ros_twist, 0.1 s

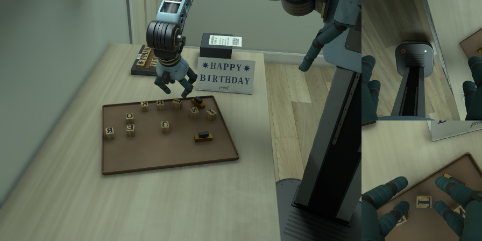R 232 -498 67, -42 -5 -90, -11 99 -1, 34, tips 19 -25 131, 19 25 131, -19 25 131, -19 -25 131. L 404 -80 326, 0 0 -100, 0 -100 0, 112, tips 19 66 131, 19 -66 131, -19 -66 131, -19 66 131. Base. Camera 1010 -82 629, -70 -37 -61, -47 88 1

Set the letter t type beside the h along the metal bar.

right_twist: {linear: {x: 0.000, y: 0.000, z: 0.000}, angular: {x: 0.00, y: 0.00, z: 0.00}}
right_gripper: {position: 0.034}
right_thumb: {thumb_x: 0.000, thumb_y: 0.000, thumb_z: 0.000}
right_index: {index_x: 0.000, index_y: 0.000, index_z: 0.000}
right_middle: {middle_x: 0.000, middle_y: 0.000, middle_z: 0.000}
right_ring: {ring_x: 0.000, ring_y: 0.000, ring_z: 0.000}
left_twist: {linear: {x: 0.000, y: 0.000, z: 0.000}, angular: {x: 0.00, y: 0.00, z: 0.00}}
left_gripper: {position: 0.112}
left_thumb: {thumb_x: 0.000, thumb_y: 0.000, thumb_z: 0.000}
left_index: {index_x: 0.000, index_y: 0.000, index_z: 0.000}
left_middle: {middle_x: 0.000, middle_y: 0.000, middle_z: 0.000}
left_ring: {ring_x: 0.000, ring_y: 0.000, ring_z: 0.000}
cmd_vel: {linear: {x: 0.000, y: 0.000}, angular: {z: 0.00}}
